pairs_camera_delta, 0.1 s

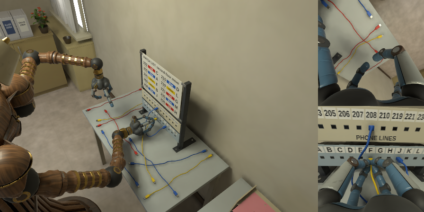R -52 112 1654, 84 -35 42, 38 92 -1, 2, tips 0 -11 177, 11 0 178, 0 10 178, -12 -1 177. L -419 -67 1648, -2 76 65, -79 39 -47, 20, tips 0 20 162, 146 0 157, 0 -20 163, -146 0 158. Base. Camera 2049, 2 -76 -65

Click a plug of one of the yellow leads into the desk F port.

R: position x=+6 y=-3 z=+3 rotation rx=+0.0 ry=-0.1 rz=+0.0 grip=-2 thumb thumb_x=+0 thumb_y=+8 thumb_z=-5 index index_x=-14 index_y=+1 index_z=-8 middle middle_x=+0 middle_y=-15 middle_z=-9 ring ring_x=+13 ring_y=+1 ring_z=-8 | L: position x=+0 y=+0 z=+0 grip=-1 thumb thumb_x=+0 thumb_y=+0 thumb_z=-1 index index_x=+1 index_y=+0 index_z=+0 middle middle_x=-1 middle_y=+0 middle_z=+0 ring ring_x=+1 ring_y=+0 ring_z=+1 | base forward=+0 left=+0 turn_left=+0.0
